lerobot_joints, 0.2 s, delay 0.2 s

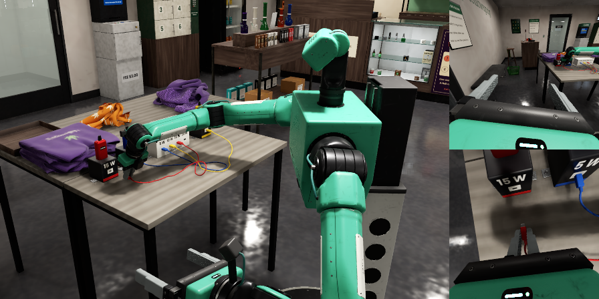R joints 77 29 -80 79 -128 90 85, 753 -216 53, 33 -28 -90, -60 -80 3, 12. L joints 4 47 57 97 111 -88 125, 451 621 301, 78 -62 -7, -62 -76 -21, 110. Torso joints 558. Base. Camera 340 1203 772, 2 -92 -39, -100 -3 1
{"right_j1.pos": 76.6, "right_j2.pos": 28.8, "right_j3.pos": -79.8, "right_j4.pos": 78.6, "right_j5.pos": -128.1, "right_j6.pos": 90.4, "right_j7.pos": 85.0, "right_grip.pos": 11, "left_j1.pos": 4.1, "left_j2.pos": 47.3, "left_j3.pos": 56.8, "left_j4.pos": 96.8, "left_j5.pos": 111.5, "left_j6.pos": -87.5, "left_j7.pos": 124.9, "left_grip.pos": 100, "t1.pos": 558.2, "forward.pos": 0.0, "left.pos": 0.0, "turn_left.pos": 0.0}

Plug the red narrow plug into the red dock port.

{"right_j1.pos": 76.9, "right_j2.pos": 28.0, "right_j3.pos": -79.5, "right_j4.pos": 72.5, "right_j5.pos": -128.0, "right_j6.pos": 85.9, "right_j7.pos": 79.6, "right_grip.pos": 0, "left_j1.pos": 4.1, "left_j2.pos": 47.3, "left_j3.pos": 56.8, "left_j4.pos": 96.8, "left_j5.pos": 111.5, "left_j6.pos": -87.6, "left_j7.pos": 124.9, "left_grip.pos": 100, "t1.pos": 558.2, "forward.pos": 0.1, "left.pos": -0.1, "turn_left.pos": 0.0}
